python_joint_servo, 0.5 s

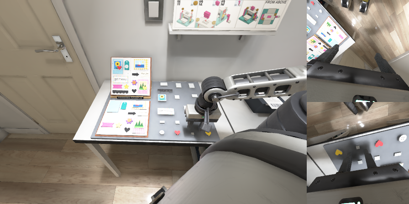R joints 88 100 -117 140 -113 72 -99, 225 -343 853, 1 0 -100, 59 80 0, 37. L joints 144 26 -112 88 -43 97 -124, 388 110 1228, 0 0 -100, 0 100 0, 110. Torso joints 412. Base. Head -35 46. Camera 106 -46 1286, 57 -40 -72, -57 -82 0
right.servo_j([1.544, 1.743, -2.043, 2.451, -1.969, 1.253, -1.734])
right.gripper.move(0.037)
left.servo_j([2.516, 0.457, -1.957, 1.544, -0.751, 1.701, -2.169])
left.gripper.move(0.110)
torso.move(0.412)
base.move(0.000, 0.000, 0.000)
head.move(-0.610, 0.805)

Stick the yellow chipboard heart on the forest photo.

right.servo_j([1.534, 2.022, -2.090, 2.433, -2.002, 1.208, -2.016])
left.servo_j([2.516, 0.458, -1.958, 1.546, -0.753, 1.699, -2.168])
